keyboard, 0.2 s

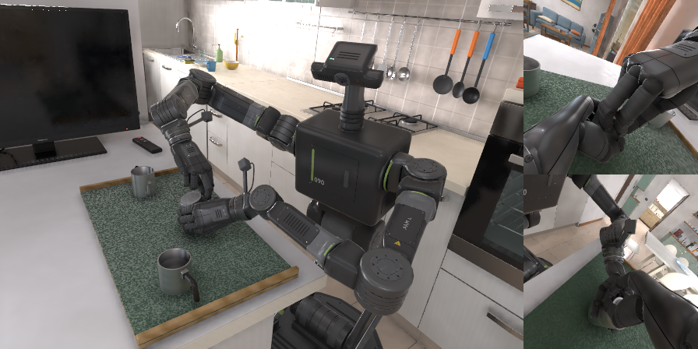R -135 456 790, 3 100 0, 66 -2 -75, 0, tips 21 50 117, 22 58 123, 11 71 126, -10 43 56, -22 42 51. L -153 505 784, -53 47 71, 80 -1 60, 41, tips 23 -24 123, 20 -80 125, 4 -79 126, -13 -80 122, -27 -87 110. Base. Camera 561, 3 45 89, 100 -6 0

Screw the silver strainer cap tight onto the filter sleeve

L> x15
